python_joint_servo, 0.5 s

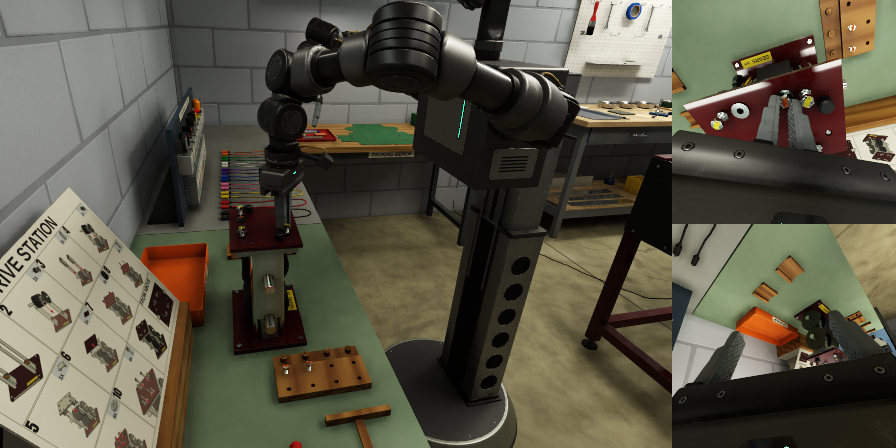R joints 119 70 -99 125 -70 19 95, 455 -333 1122, 25 40 -88, -85 53 0, 100. L joints 111 19 -116 90 -71 20 129, 569 179 1027, 0 0 -100, 51 86 0, 12. Torso joints 764. Camera 667 950 1394, -24 -87 -43, -97 24 4
right.servo_j([2.081, 1.225, -1.727, 2.185, -1.225, 0.327, 1.652])
right.gripper.move(0.100)
left.servo_j([1.935, 0.336, -2.018, 1.575, -1.243, 0.343, 2.257])
left.gripper.move(0.012)
torso.move(0.764)

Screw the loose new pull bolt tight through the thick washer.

right.servo_j([2.080, 1.225, -1.727, 2.184, -1.224, 0.327, 1.651])
left.servo_j([2.007, 0.301, -2.153, 1.614, -1.108, 0.400, 1.355])
left.gripper.move(0.008)
